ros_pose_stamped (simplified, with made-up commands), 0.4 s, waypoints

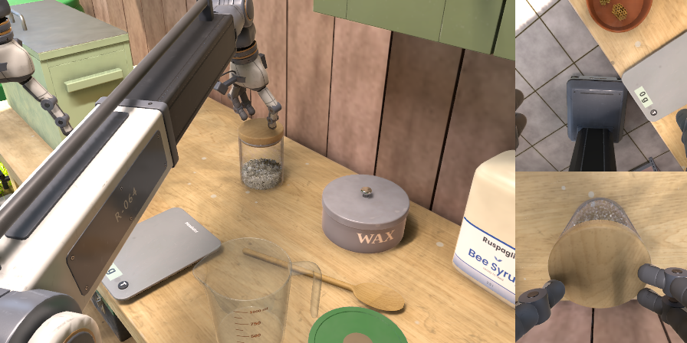R 738 -414 163, 14 -18 -97, 77 64 -1, 61, tips 0 -39 142, 12 38 143, -12 39 143. L 523 -14 264, 0 0 -100, 0 -100 0, 126, tips 0 75 145, 12 -74 147, -12 -74 147. Camera -200 -389 619, 85 -2 -53, -3 -100 -3
right_pose: {position: {x: 0.7385, y: -0.4138, z: 0.1629}, orientation: {x: 0.421, y: 0.900, z: -0.053, w: 0.104}}
right_gripper: {position: 0.0607}
right_thumb: {thumb_x: 0.0000, thumb_y: -0.0394, thumb_z: 0.1416}
right_index: {index_x: 0.0115, index_y: 0.0383, index_z: 0.1425}
right_middle: {middle_x: -0.0115, middle_y: 0.0385, middle_z: 0.1428}
left_pose: {position: {x: 0.5233, y: -0.0145, z: 0.2639}, orientation: {x: -1.000, y: 0.000, z: 0.001, w: 0.001}}
left_gripper: {position: 0.1261}
left_thumb: {thumb_x: 0.0000, thumb_y: 0.0751, thumb_z: 0.1454}
left_index: {index_x: 0.0115, index_y: -0.0741, index_z: 0.1465}
left_middle: {middle_x: -0.0115, middle_y: -0.0741, middle_z: 0.1465}

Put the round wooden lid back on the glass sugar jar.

right_pose: {position: {x: 0.7387, y: -0.4179, z: 0.1447}, orientation: {x: 0.421, y: 0.900, z: -0.053, w: 0.104}}
right_gripper: {position: 0.0655}
right_thumb: {thumb_x: 0.0000, thumb_y: -0.0420, thumb_z: 0.1415}
right_index: {index_x: 0.0115, index_y: 0.0405, index_z: 0.1425}
right_middle: {middle_x: -0.0115, middle_y: 0.0408, middle_z: 0.1428}
left_pose: {position: {x: 0.5230, y: -0.0143, z: 0.2639}, orientation: {x: -1.000, y: 0.000, z: 0.001, w: 0.001}}
